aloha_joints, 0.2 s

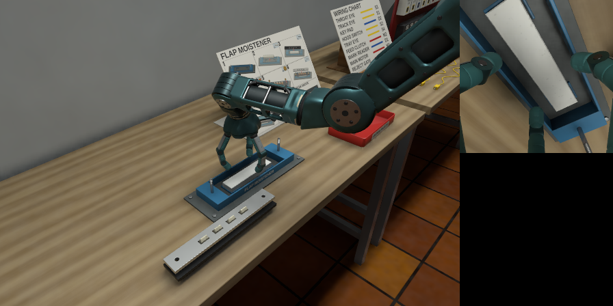R joints -25 31 61 -37 -86 -105, 529 146 55, -8 0 -100, -64 76 5, 79, tips 0 -48 153, 41 24 152, -42 24 153. Torso joints 815. Base. Camera -81 563 590, 71 -43 -56, -55 -84 -5
[-0.444, 0.535, 1.073, -0.643, -1.495, -1.837, 0.54, 0.000, -0.048, 0.153, 0.041, 0.024, 0.152, -0.042, 0.024, 0.153, 0.815, 0.000, 0.000, 0.000]

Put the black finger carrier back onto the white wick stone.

[-0.488, 0.507, 1.161, -0.656, -1.560, -1.832, 0.56, 0.000, -0.050, 0.153, 0.043, 0.025, 0.152, -0.044, 0.025, 0.153, 0.815, 0.000, 0.000, 0.000]
